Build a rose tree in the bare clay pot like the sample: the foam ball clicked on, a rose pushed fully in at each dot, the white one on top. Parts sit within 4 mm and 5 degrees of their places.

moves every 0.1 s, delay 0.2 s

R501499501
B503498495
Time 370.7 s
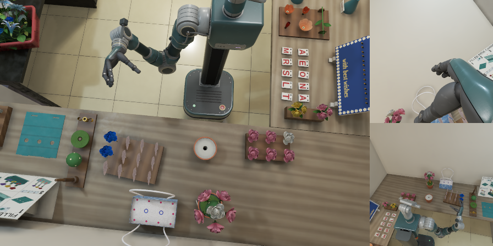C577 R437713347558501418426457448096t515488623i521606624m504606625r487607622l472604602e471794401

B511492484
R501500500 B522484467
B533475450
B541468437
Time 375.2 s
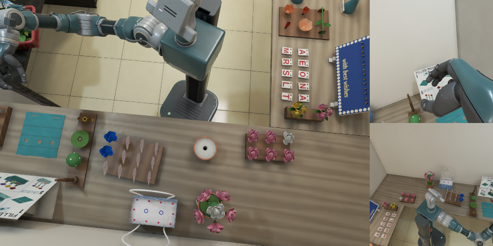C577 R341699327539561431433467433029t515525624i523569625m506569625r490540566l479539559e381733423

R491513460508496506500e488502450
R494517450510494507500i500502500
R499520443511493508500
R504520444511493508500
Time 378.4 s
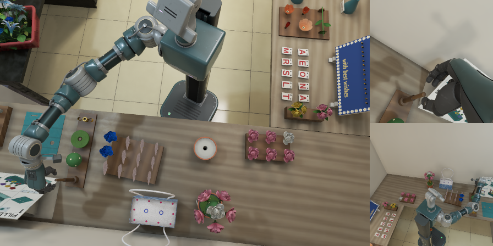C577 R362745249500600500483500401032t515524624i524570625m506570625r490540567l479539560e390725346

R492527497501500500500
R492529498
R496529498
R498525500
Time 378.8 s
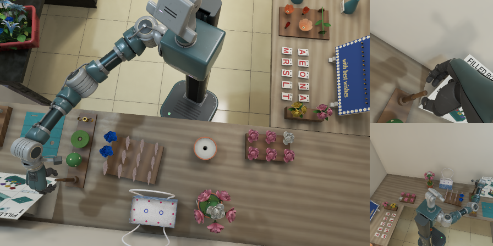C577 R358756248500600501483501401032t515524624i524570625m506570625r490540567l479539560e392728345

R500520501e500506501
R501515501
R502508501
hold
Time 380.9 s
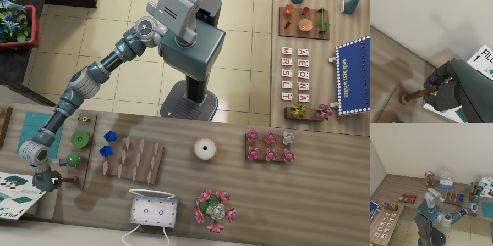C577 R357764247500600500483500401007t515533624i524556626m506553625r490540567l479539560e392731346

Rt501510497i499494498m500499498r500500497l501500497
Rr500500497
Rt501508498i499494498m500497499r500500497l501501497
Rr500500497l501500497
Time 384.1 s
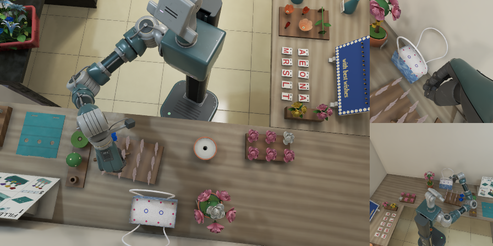C577 R439717266499600500524500403000t515542625i524551626m506551625r490540565l479539558e395723339

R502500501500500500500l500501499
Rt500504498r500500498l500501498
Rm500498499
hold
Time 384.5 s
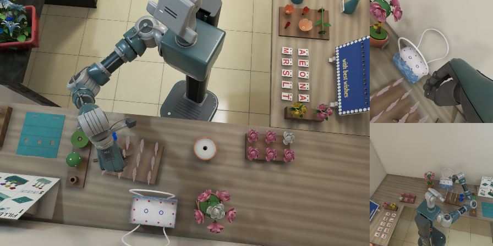C577 R438717266500600500524500403000t515542624i523551625m506551625r490541562l479540557e395723339

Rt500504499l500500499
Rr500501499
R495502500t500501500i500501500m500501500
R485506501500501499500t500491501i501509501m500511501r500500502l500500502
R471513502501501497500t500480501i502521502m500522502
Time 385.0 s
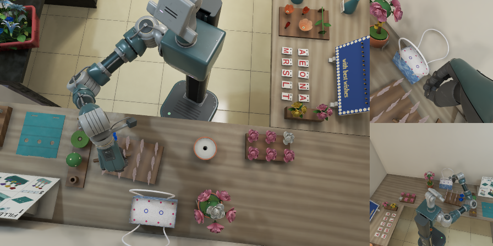C577 R438717266500600500524500403000t515542624i523551625m507550625r490541561l479540555e395723340

R460518503501501496500t500479500i501520500m499517500
R452521503501502495500i499514499m499513499r500500502l500500502
R449522503501502495500m500506499r500500502
R448523502501502495500r500500502
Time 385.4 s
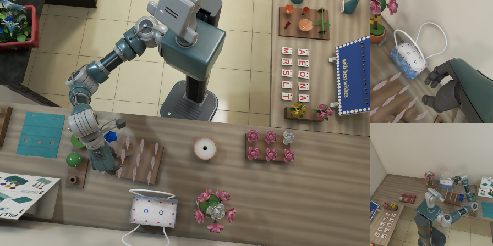C577 R425723267504600501523500403032t515523625i525570626m506570626r490541563l478540557e390728348

R448524502501502495500
R448524503501503495500r500499501l501499501
R447523503501503495500
R449525503501502496500
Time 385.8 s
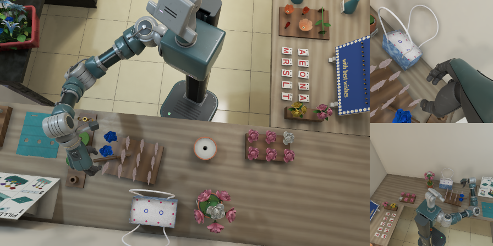C577 R404733268512599502520500402040t515519624i524574626m506574625r490541565l478540559e386733356

R452528503501502496500
R463533503501502497500
R476535503500501498500
R489537502500501499500
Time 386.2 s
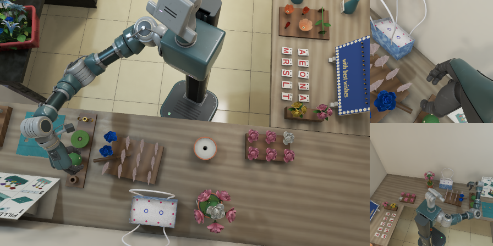C577 R383743269519598503517500401040t515519624i524574626m506574625r490540566l479539560e384736361

R498537502
R505537502
R509537502500500500500
R510537502
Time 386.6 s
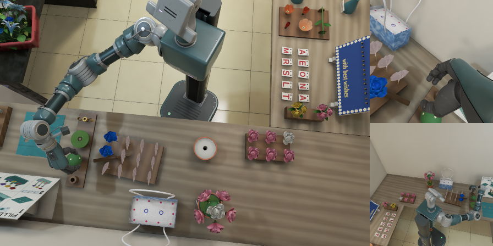C577 R379759269520598503516500401040t515519624i524574626m506574625r490540566l479539560e385743364

R509537502e503515510
R508532502
R507524502
R505515501
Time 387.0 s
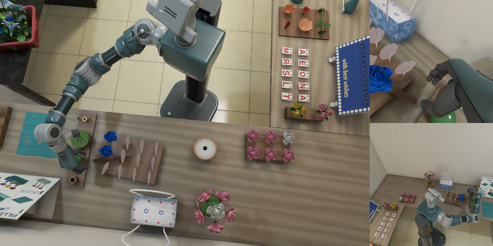C577 R382774270520598504516500401040t515519624i524574626m506574625r490540566l479539560e386750368

hold
hold
hold
hold
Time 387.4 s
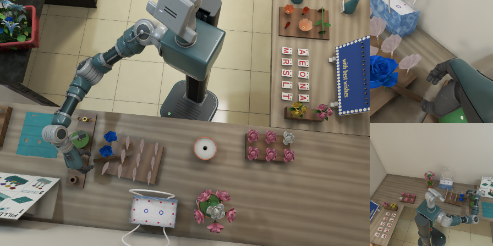C577 R383779270520598503516500401040t515519624i524574626m506574625r490540566l479539560e387752369

hold
hold
R500499501
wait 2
R502499500
hold
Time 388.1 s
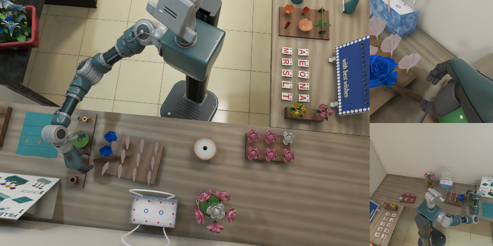C577 R383779270520598503516500401040t515519624i524574626m506574625r490540566l479539560e387752369

R502501500
R504509501
R506518502
R508524502
R508524501
R508522501
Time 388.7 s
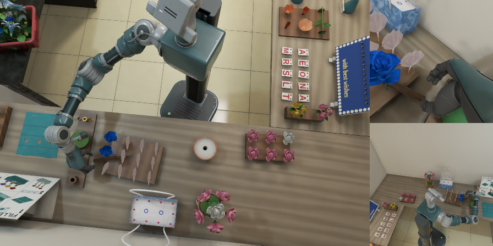C577 R384785270521598504515500401040t515519624i524574626m506574625r490540566l479539560e388754370

R507519501
R507516502499500500500
R506516502
R505514501
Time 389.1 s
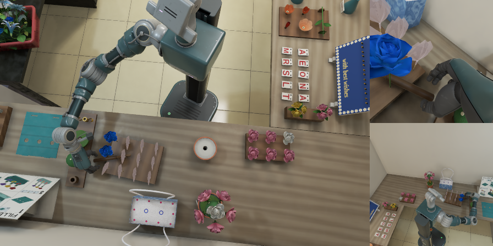C577 R387794270521598503516500401040t515519624i524574626m506574625r490540566l479539560e390758371

R505512501
hold
R502502501
hold
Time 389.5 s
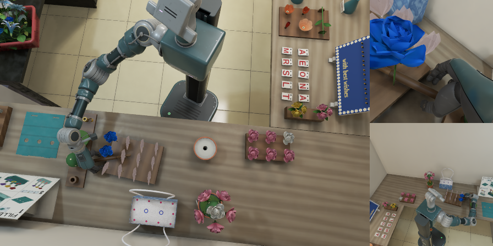C577 R388799271521598503516500401040t515519624i524574626m506574625r490540566l479539560e391760372

Rt500504500i500496500m500496500
Rt500505500i500494500m500495500
Rt500505500i500494500m500495500
Rt500505500i500494500m500495500
Rt500504500i500494500m500495500
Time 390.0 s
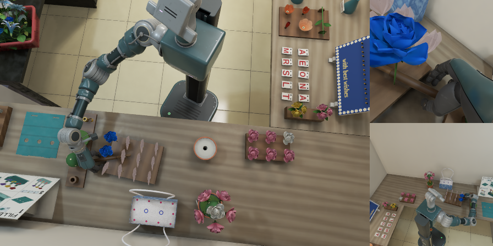C577 R388799271521598503516500401031t515523624i524569626m506570625r490540566l479539560e391760372

Rt500504500i500494500m500494500
Rt500504500i500494500m500494500
Rt500505500i500494500m500494500
Rt500505500i500494500m500494500
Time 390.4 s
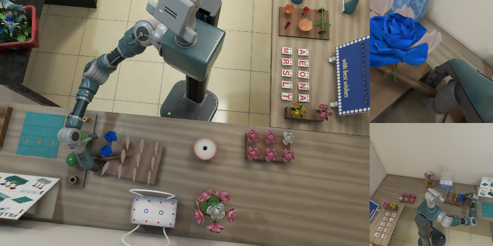C577 R388799271521598503516500401017t515529625i524560626m506562626r490540566l479539560e391760372

Rt500505500i500493500m500494500
Rt500505500i500493500m500494500
Rt500505500i500494499m500494500
Rt500502499i499496498m500499499
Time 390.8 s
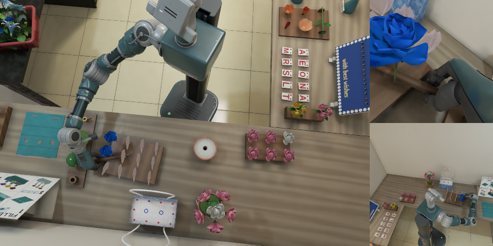C577 R388799271521598503516500401006t515534625i524554627m506555626r490540566l479539560e391760372

Rt501506498i499496498m500499498r500500499l500500499
Rt501511496i499495498m499498498r500500497l500500497
Rt501511496m499496498
Rt501509497i498494498r500500497l501500497
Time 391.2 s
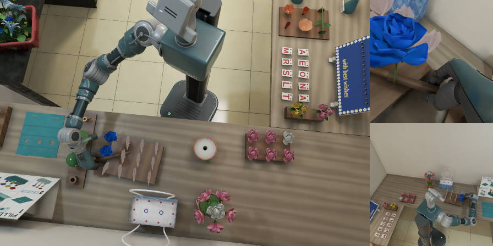C577 R388799271521598503515500401000t515539623i524551625m506552624r490540564l479539558e391760372

Rt501506498r500500497
Rr500500497l501501498
Rr500500497l500500498
Rr500500497l500500498
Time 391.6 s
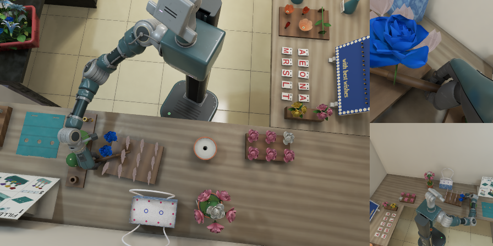C577 R388799271521598503515500401000t515541622i523550625m505550623r490540561l479539555e391760372

Rl500500498
Rr500501498l500501498
hold
R500497500500501500500t500505499l500501499
R499493501500503500500r499501499l500501499
R498489501500505500500
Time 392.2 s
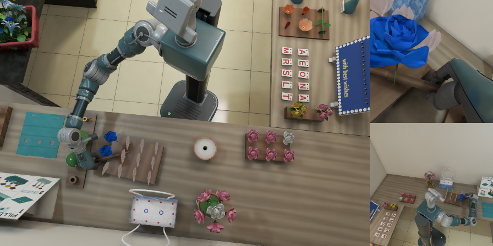C577 R388799271521598503515500401000t515540622i523550625m505550623r491540557l479540552e391760372

R498488502500506500500i499494498m500499500r499501499l500501499
R498489501500506500500r500502499
R498491501500505500500m500498500
R499494501t501506498
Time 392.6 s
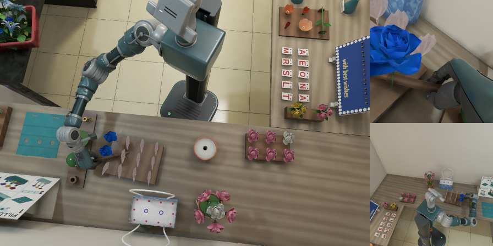C577 R387795271521598501509500400000t515540623i523550625m506550623r490541556l478542551e390759374

hold
hold
Ri498494498
R503504500
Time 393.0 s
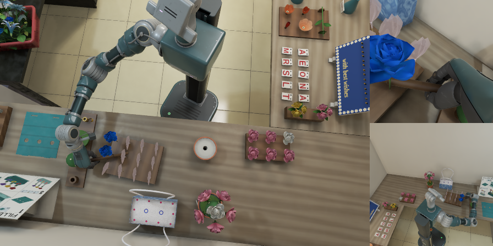C577 R386793271521598501505500400000t515540623i524550625m506549624r490543556l478542551e389759374

R505509500500499501500
R506513501500498501500i498493497m500498499
R506513501
R505513501500498500500t501507498
R505511500t501505498i499496498m500499499
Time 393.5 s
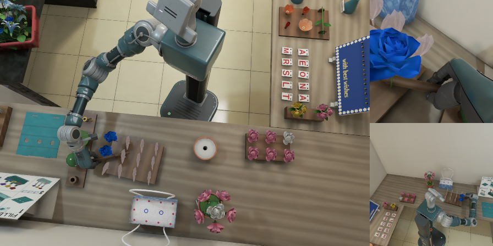C577 R387797271520598501507500400000t515540623i523549625m506549624r490543556l478542551e391761374

R504506500t500502500i500499500m500499500
Rt500499500i500501500m500501500
Rt500498500i500501500m500502500
Rt500498500i500502500m500503500
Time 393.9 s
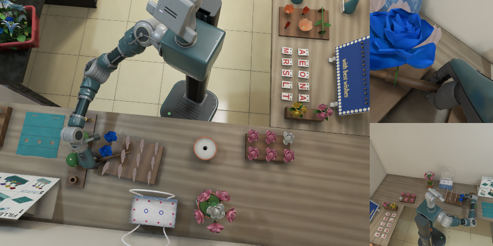C577 R388801271521598501508500400000t515539623i524550626m506549624r490543556l478542551e391762374

Rt500497500i500503500m500503500
Rt500494500i500507500m500508501r500499501l500499501
Rt500488501i500512500m500514501r500497503
Rt500484501i500518500m500518501r500498506l501498505
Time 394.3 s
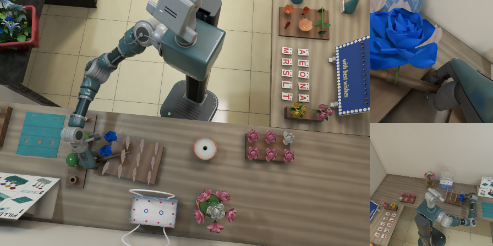C577 R388801271521598501508500400001t515536623i523553625m506552624r490543556l478542551e391762374

Rt500488501r500499504l501499504
Rt500495500r500500503l501498504
Ri500503500r500500502l500499504
Rr500500502l500500504
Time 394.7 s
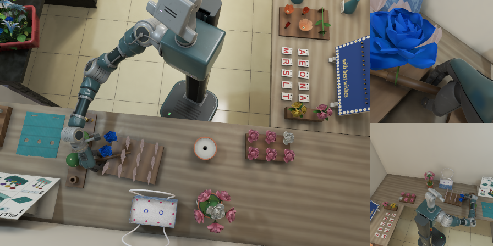C577 R388801271521598501508500400035t515521624i523571625m506571625r490540561l479539556e391762374

Rr500500502
Rm501501500r500500502
Rr500500502
R501498500r500500502
